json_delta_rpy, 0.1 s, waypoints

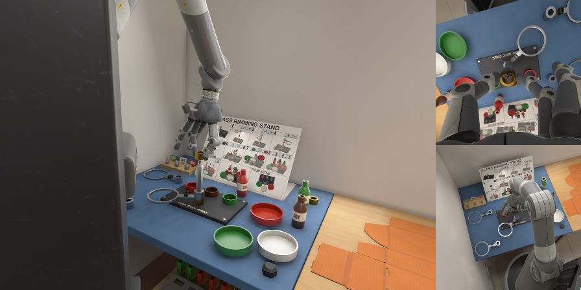R 372 -313 211, -9 15 -98, 89 46 -1, 30, tips 0 -28 176, 30 96 176, 0 25 177, -30 95 176. Base. Camera -484 -128 499, 92 -26 -29, -26 -96 5

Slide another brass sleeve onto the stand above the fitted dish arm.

{"arm": {"position": {"x": -0.7, "y": -0.2, "z": -2.9}, "rotation": {"roll": 0.3, "pitch": -0.2, "yaw": 0.2}, "grip": 0.10, "thumb": {"thumb_x": 0.0, "thumb_y": 7.4, "thumb_z": -1.7}, "index": {"index_x": 0.0, "index_y": -1.6, "index_z": 0.6}, "middle": {"middle_x": 0.0, "middle_y": -11.9, "middle_z": -3.4}, "ring": {"ring_x": 0.0, "ring_y": 1.0, "ring_z": 0.0}}, "base": {"forward": 1.1, "left": 0.0, "turn_left": 0.0}}
